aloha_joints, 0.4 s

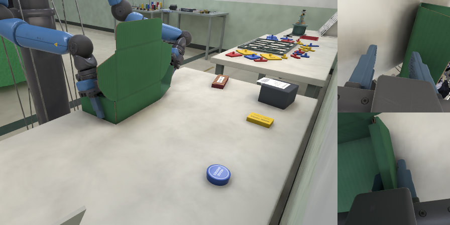R joints -19 -7 93 -6 -67 19, 445 -116 22, 34 1 -94, 2 -100 0, 14. L joints 37 9 66 43 -104 -33, 410 278 51, 7 -78 -62, 3 -62 78, 52. Torso joints 774. Base. Camera 1028 -570 408, -50 73 -47, 81 59 4
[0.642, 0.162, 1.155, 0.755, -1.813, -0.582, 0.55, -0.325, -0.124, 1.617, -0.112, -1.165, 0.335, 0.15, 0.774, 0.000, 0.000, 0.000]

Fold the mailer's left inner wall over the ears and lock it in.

[0.638, 0.165, 1.144, 0.753, -1.805, -0.587, 0.55, -0.323, -0.122, 1.588, -0.120, -1.134, 0.350, 0.10, 0.773, 0.000, 0.000, 0.000]
